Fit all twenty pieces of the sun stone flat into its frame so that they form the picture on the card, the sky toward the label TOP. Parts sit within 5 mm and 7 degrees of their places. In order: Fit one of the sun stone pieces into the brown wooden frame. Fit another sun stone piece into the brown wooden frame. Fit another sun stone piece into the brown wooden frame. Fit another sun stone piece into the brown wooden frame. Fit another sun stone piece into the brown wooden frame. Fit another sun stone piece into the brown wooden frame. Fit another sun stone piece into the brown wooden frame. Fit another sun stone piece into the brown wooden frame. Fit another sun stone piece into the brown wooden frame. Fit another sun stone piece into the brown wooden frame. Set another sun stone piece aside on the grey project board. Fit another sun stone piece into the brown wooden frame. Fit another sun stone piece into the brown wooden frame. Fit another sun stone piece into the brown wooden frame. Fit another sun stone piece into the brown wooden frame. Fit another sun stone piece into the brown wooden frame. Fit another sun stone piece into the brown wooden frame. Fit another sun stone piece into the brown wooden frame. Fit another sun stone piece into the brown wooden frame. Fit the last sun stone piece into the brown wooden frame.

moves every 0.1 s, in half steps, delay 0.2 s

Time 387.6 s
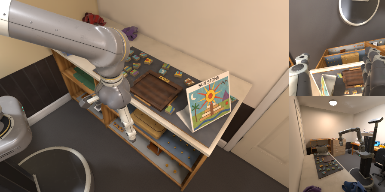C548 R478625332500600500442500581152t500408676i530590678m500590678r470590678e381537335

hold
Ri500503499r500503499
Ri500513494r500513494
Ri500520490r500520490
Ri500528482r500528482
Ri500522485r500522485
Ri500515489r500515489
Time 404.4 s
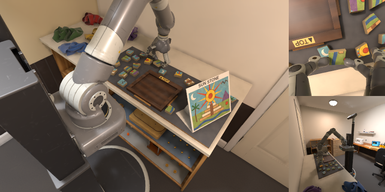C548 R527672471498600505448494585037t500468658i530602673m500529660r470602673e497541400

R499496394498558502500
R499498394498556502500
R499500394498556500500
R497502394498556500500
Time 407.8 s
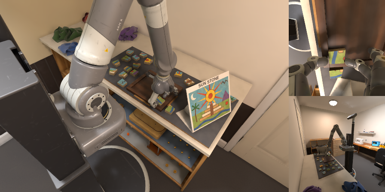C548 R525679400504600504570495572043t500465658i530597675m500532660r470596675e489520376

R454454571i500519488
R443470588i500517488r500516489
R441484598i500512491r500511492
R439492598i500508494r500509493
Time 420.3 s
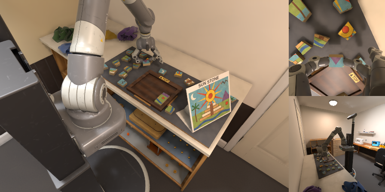C548 R508671470505600502594494534035t500468658i530597676m500527660r470597676e467534407

R540498429498422502500
R540502429498422502500
R542502427500422500500
R540502427500420500500
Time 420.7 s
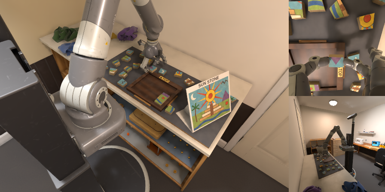C548 R515671456503600504562495578035t500468658i530597676m500527660r470597676e476529398

R540502429498420500500
R540504429498420500500
R540504429500420500500
R540506429500422500500e541498453
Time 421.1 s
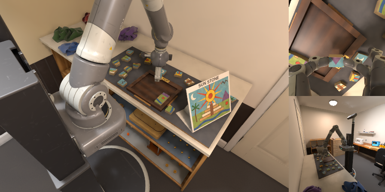C548 R525671438500600505497495600035t500468658i530597676m500527660r470597676e491525383

R540508431498424500500
R538512437498428500500
R532514443500436502500
R523516459500456502500
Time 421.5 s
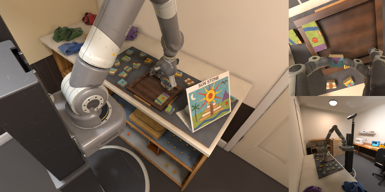C548 R533673424498600504447495585035t500468658i530597676m500527660r470597676e497524375

R513516476498474500500
R504510492498488498500
R502504498
hold
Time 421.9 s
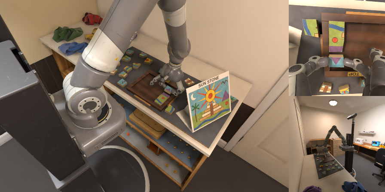C548 R537676416496600503424495564035t500468658i530597676m500527660r470597676e505526369

hold
R496498500500500500500
R494500500
R496512498
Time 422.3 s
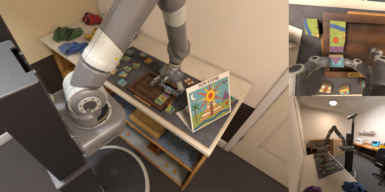C548 R537677416496600503424495564035t500468658i530597676m500527660r470597676e505526369

R500524500
R500522500
R500512498502498500500t500503498m500495498
R498506496t500501500m500498500
